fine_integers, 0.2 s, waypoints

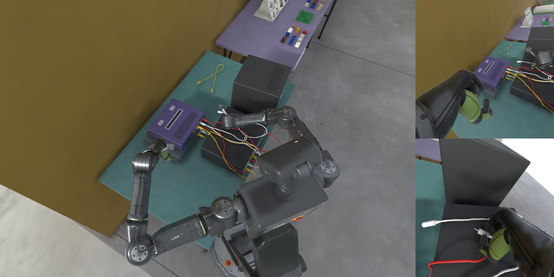R 578 -99 130, 27 4 -96, 15 -99 0, 1, tips 18 35 106, 19 56 108, 7 45 63, -10 42 56, -22 42 51. L 381 337 418, -1 -42 -91, -100 1 0, 11, tips 18 -29 106, 17 -65 107, 6 -43 74, -10 -40 66, -21 -39 60. Base. Camera -155 361 1391, 48 -18 -86, -36 -93 0
57819,-9882,13021,-30861,-2325,-4276,58,1801,3523,10558,1864,5617,10763,665,4543,6293,-967,4215,5624,-2188,4193,5112,38077,33669,41835,19722,-19860,4317,1061,1776,-2873,10640,1748,-6525,10750,625,-4344,7421,-1004,-3992,6594,-2094,-3876,5988,0,0,0

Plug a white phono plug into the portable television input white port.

57874,-10193,13466,-30858,-2279,-4298,74,1963,5154,9583,2222,3953,9693,668,4463,6358,-974,4228,5596,-2126,4117,5086,38117,33657,41827,19763,-19864,4285,1068,1770,-2879,10616,1765,-6540,10725,623,-4357,7445,-1016,-4028,6536,-2101,-3921,5961,29,-29,3
